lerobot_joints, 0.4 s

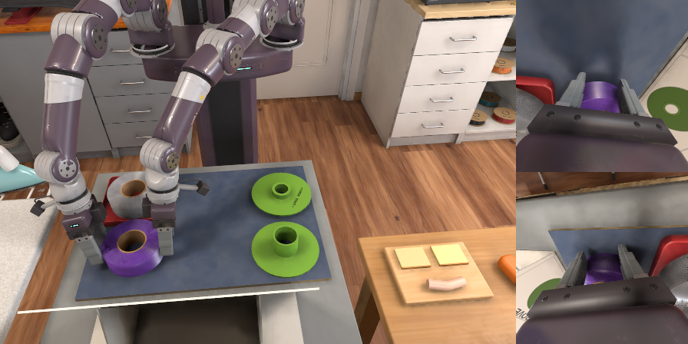R joints 16 59 30 50 21 33 -128, 587 -297 38, 21 14 -97, -97 -8 -22, 58. L joints -34 83 5 36 -4 42 -49, 575 -144 36, 21 -9 -97, 97 9 21, 58. Torso joints 748. Base. Camera 1146 39 755, -74 5 -67, 8 100 -2
{"right_j1.pos": 16.0, "right_j2.pos": 59.1, "right_j3.pos": 30.4, "right_j4.pos": 50.0, "right_j5.pos": 20.6, "right_j6.pos": 32.5, "right_j7.pos": -128.1, "right_grip.pos": 62, "left_j1.pos": -33.7, "left_j2.pos": 83.0, "left_j3.pos": 5.3, "left_j4.pos": 36.4, "left_j5.pos": -3.7, "left_j6.pos": 41.9, "left_j7.pos": -49.2, "left_grip.pos": 62, "t1.pos": 747.9, "forward.pos": 0.0, "left.pos": 0.0, "turn_left.pos": 0.0}

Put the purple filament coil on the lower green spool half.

{"right_j1.pos": 15.7, "right_j2.pos": 55.5, "right_j3.pos": 31.1, "right_j4.pos": 52.3, "right_j5.pos": 20.8, "right_j6.pos": 33.6, "right_j7.pos": -128.1, "right_grip.pos": 61, "left_j1.pos": -34.0, "left_j2.pos": 78.8, "left_j3.pos": 6.5, "left_j4.pos": 39.3, "left_j5.pos": -2.9, "left_j6.pos": 41.3, "left_j7.pos": -49.8, "left_grip.pos": 62, "t1.pos": 747.9, "forward.pos": 0.0, "left.pos": 0.2, "turn_left.pos": 0.0}
